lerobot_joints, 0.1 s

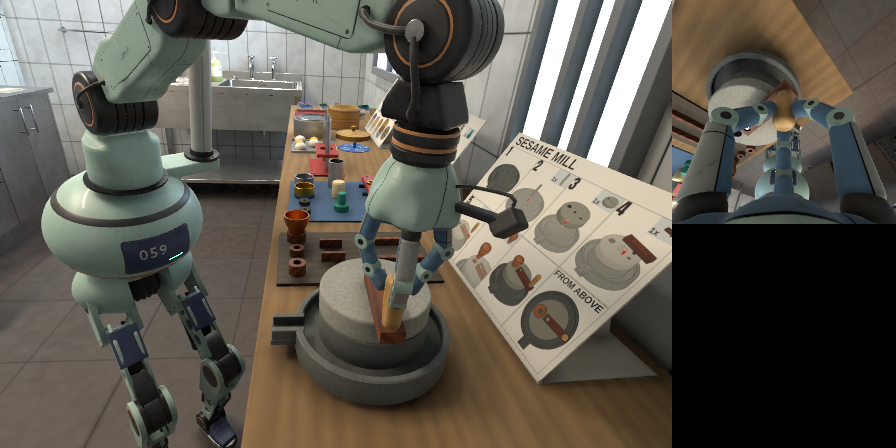R joints -2 47 45 0 80 119, 637 25 180, -4 1 -100, -45 -89 1, 20, tips 0 -18 146, 15 8 145, -16 9 145. Torso joints 248. Base. Camera 807 -280 421, -59 68 -44, 74 67 5
{"j1.pos": -2.0, "j2.pos": 47.5, "j3.pos": 45.5, "j4.pos": 0.3, "j5.pos": 80.1, "j6.pos": 118.9, "grip.pos": 14, "thumb_x.pos": 0.0, "thumb_y.pos": -18.0, "thumb_z.pos": 145.6, "index_x.pos": 15.4, "index_y.pos": 8.4, "index_z.pos": 145.3, "middle_x.pos": -16.4, "middle_y.pos": 9.3, "middle_z.pos": 145.5, "t1.pos": 248.4, "forward.pos": 0.0, "left.pos": 0.0, "turn_left.pos": 0.0}

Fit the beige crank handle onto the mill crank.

{"j1.pos": -2.0, "j2.pos": 47.5, "j3.pos": 45.5, "j4.pos": 0.3, "j5.pos": 80.0, "j6.pos": 119.0, "grip.pos": 4, "thumb_x.pos": 0.0, "thumb_y.pos": -11.7, "thumb_z.pos": 142.9, "index_x.pos": 7.4, "index_y.pos": 4.4, "index_z.pos": 141.3, "middle_x.pos": -7.4, "middle_y.pos": 4.3, "middle_z.pos": 140.4, "t1.pos": 248.3, "forward.pos": -0.1, "left.pos": 0.0, "turn_left.pos": 0.0}
